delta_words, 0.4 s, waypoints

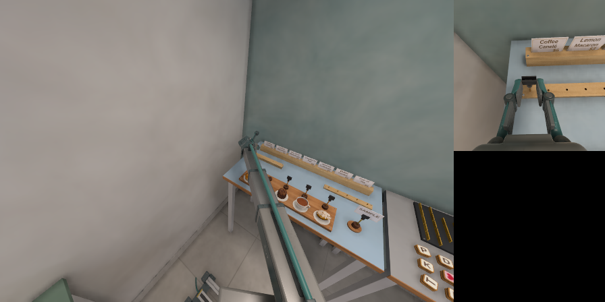R 226 696 932, 48 62 62, 79 0 -61, 25. Base. Camera 795, 0 62 79, 100 0 0

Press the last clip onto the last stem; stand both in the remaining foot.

R right 1 up 30 near 5 tipnear 1 tipleft 1 close 25 B500500500
